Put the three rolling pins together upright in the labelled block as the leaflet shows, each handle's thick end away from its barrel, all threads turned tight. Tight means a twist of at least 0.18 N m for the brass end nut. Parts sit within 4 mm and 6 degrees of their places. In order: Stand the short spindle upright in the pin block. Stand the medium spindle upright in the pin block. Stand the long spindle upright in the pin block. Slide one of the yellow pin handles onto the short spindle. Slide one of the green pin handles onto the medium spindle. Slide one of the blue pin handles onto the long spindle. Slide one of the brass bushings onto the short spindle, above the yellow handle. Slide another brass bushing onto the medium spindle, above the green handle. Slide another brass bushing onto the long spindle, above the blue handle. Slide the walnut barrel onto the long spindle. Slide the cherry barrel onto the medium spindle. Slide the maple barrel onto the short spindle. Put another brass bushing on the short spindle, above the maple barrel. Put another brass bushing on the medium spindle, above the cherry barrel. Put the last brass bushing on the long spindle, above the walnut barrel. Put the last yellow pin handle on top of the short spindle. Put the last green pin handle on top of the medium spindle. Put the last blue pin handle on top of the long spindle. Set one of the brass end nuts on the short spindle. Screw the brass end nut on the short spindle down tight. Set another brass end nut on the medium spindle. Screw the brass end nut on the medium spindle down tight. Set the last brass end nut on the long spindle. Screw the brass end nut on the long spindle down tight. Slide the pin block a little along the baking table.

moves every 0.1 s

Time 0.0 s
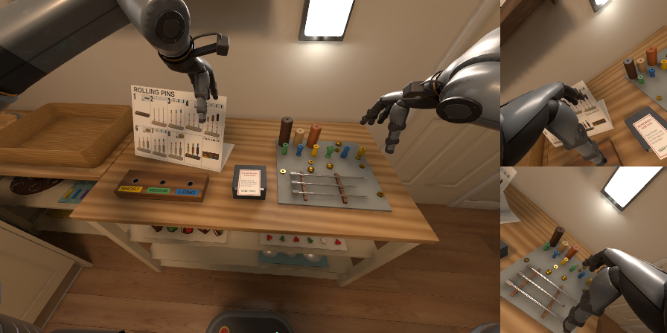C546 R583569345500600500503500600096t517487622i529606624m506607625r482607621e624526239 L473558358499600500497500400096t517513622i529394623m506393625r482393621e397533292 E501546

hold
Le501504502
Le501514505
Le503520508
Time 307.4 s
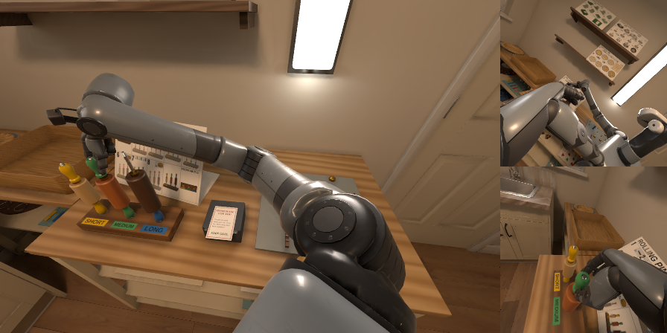C540 R400580344486594470422508562005t518532623i525561624m506545563r486543556e506577341 L430507193581525553555500416096t517513622i529394623m506393625r482393621e405585152 E451540

hold
R500501500
hold
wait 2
R501500501t502509498i499491497
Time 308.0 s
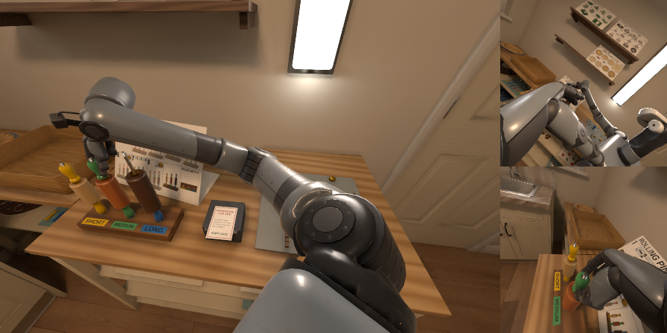C540 R400581344486594470422508562005t518532623i525561624m506545563r486543556e506578341 L430507193581525553555500416096t517513622i529394623m506393625r482393621e405585152 E451540

Rt501503499i500497499
R501500501t500499500i500501500
R501499502t500499500i500501500
R503495508t500498500i500502500
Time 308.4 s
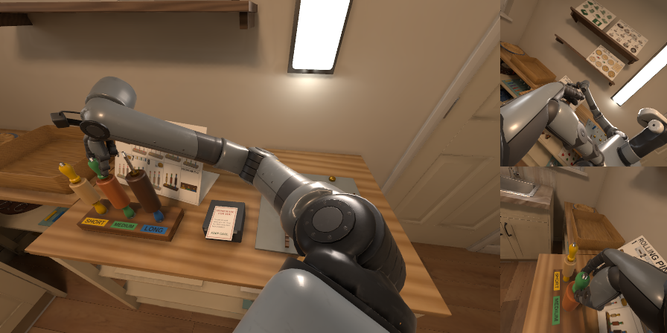C540 R400581344486594470422508562007t517531623i525563625m506545563r486543556e507578341 L430507193581525553555500416096t517513622i529394623m506393625r482393621e405585152 E451540

R506491514t500498500i500502500
R512489517500501500500t500494500i500505500m500499502r500499502
R518489519t500490500i501509500m500499505r500499505
R530493520500502500500m500500506r500499505e526498508
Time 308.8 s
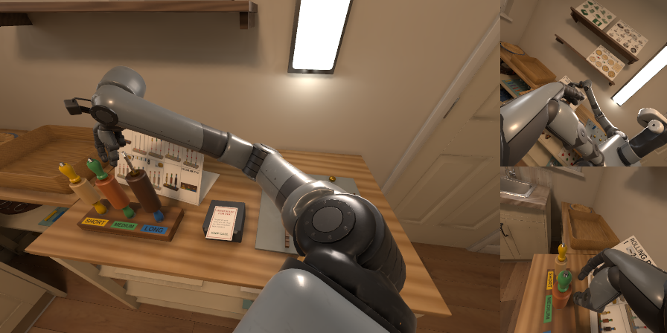C540 R405577351486594470423508563015t517525623i525569625m506544566r487542558e510576343 L430507193581525553555500416096t517513622i529394623m506393625r482393621e405585152 E451540

R542499519500503500500m500500506r500499505
R548504516500503500500t499497500i500502500m500500506r500499505
R550506513500503500500m500499505r500499505
R549508511500503500500
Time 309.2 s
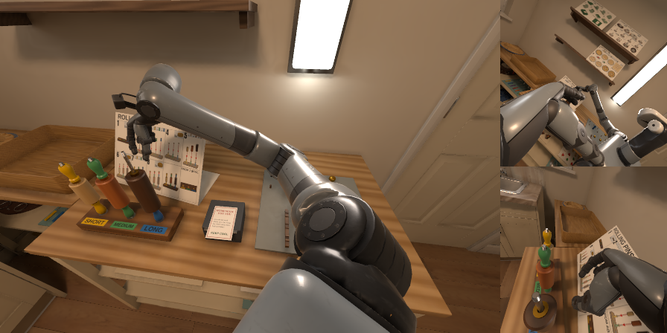C540 R425577359484594471426508567023t517519623i526574625m506544573r487541565e528578345 L430507193581525553555500416096t517513622i529394623m506393625r482393621e405584152 E451540

R549509511499503500500
R549510511499502500500
R550511510500502499500
R550511510500503499500
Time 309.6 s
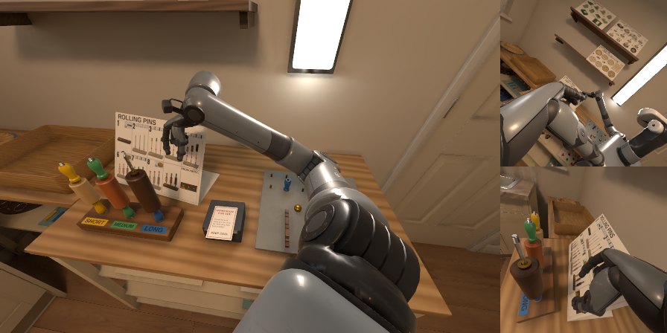C540 R447582363482594472429507570024t517519623i526574625m506543575r487540567e549582341 L430507193581525553555500416096t517513622i529394623m506393625r482393621e405584152 E451540

R550512510500503500500
R550512510499503500500
R550512511499503499500
R549513511500503499500
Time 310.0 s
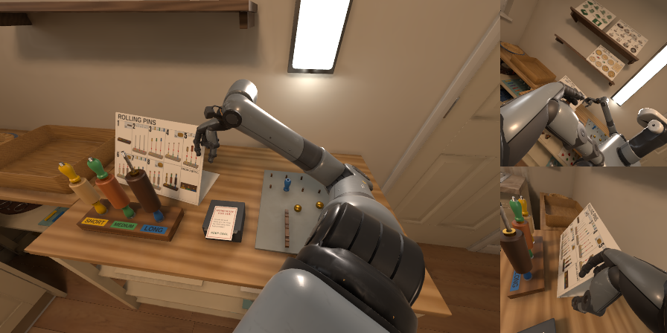C540 R469587368480594473432507573024t517519623i526574625m506544575r487540567e566587332 L430507193581525553555500416096t517513622i529394623m506393625r482393621e405584152 E451540

R549514510500503499500
R549514511500503500500
R550514512499503500500
R549515512499503499500
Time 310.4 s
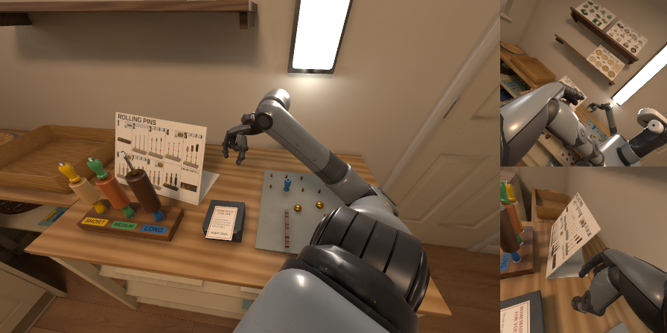C540 R490593372479594474436507576024t517519623i526574625m506543575r487540567e577594319 L430507193581525553555500416096t517513622i529394623m506393625r482393621e405584152 E451540

R548516512500503499500
R548517512500504500500
R548517512500504500500
R547518512500503500500
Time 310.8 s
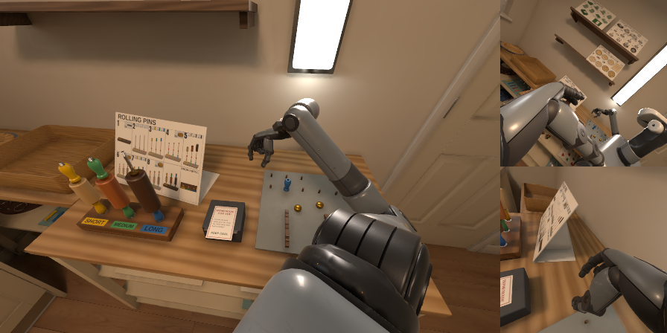C540 R511600377477594475440506580024t517519623i526574625m506544575r487540567e583598307 L430507193581525553555500416096t517513622i529394623m506393625r482393621e405584152 E451540

R546520512500504499500
R545523512500504499500
R543525511500503500500
R541528510500504500500
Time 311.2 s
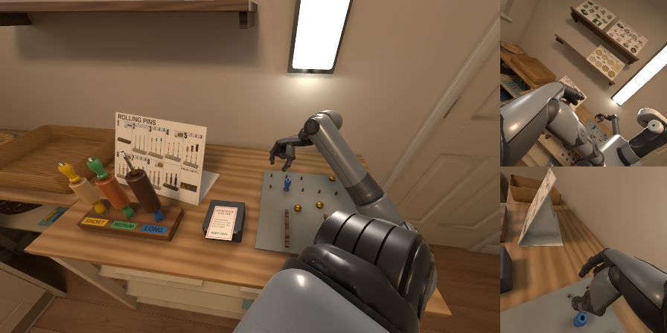C540 R531610382476594476444506583024t517519623i526574625m506543575r487540567e586601298 L430507193581525553555500416096t517513622i529394623m506393625r482393621e405584152 E451540

R538531509500504500500
R534534506500503500500
R528534504500502500500
R519527501500502499500
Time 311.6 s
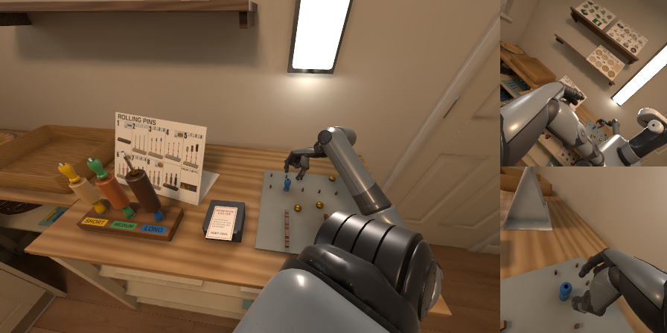C540 R546624385474594477448506585024t517519623i526574625m506543575r487540567e586604292 L430507193581525553555500416096t517513622i529394623m506393625r482393621e405584152 E451540

R512518500
R506509500
hold
hold
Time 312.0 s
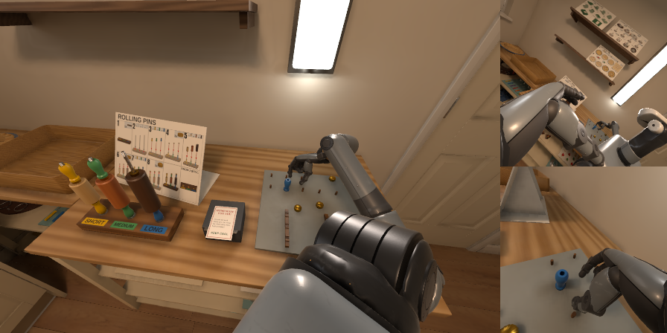C540 R550629385475594477449507586024t517519623i526574625m506544575r487540567e586604290 L430507193581525553555500416096t517513622i529394623m506393625r482393621e405584152 E451540

hold
hold
hold
R499499500
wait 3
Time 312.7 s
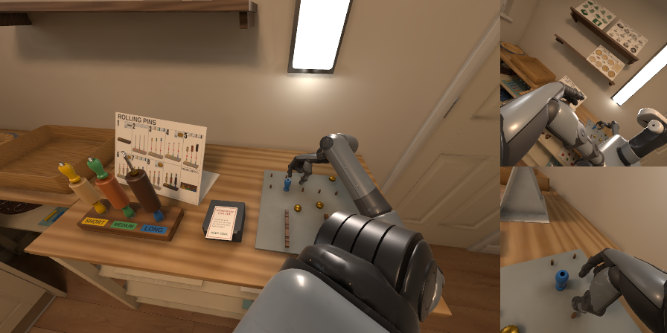C540 R549629385475594477449507586024t517519623i526574625m506544575r487540567e586604290 L430507193581525553555500416096t517513622i529394623m506393625r482393621e405584152 E451540

R494505496
R488510492
R486511491
R487509492
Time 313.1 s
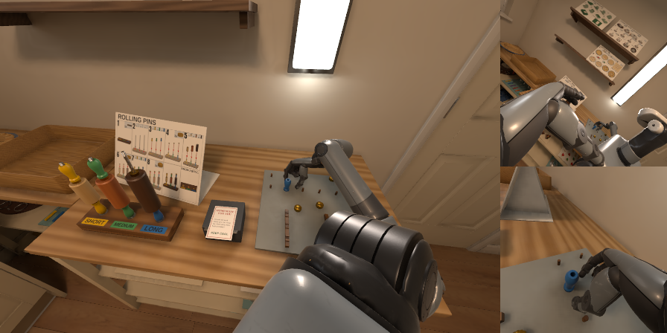C540 R545633382475594477449507586024t517519623i526574625m506543575r487540567e585606288 L430507193581525553555500416096t517513622i529394623m506393625r482393621e405584152 E451540

R489507493
R491506494
R494504496500500501500
hold
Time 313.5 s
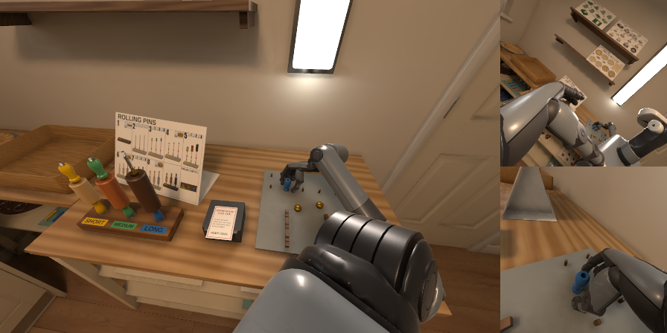C540 R541635380474594477449506586024t517519623i526574625m506543575r487540567e584608285 L430507193581525553555500416096t517513622i529394623m506393625r482393621e405584152 E451540

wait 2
Rt500506500i499495500
Rt500511500i499490500
Rt500512500i499489500
Rt500501500i500499500
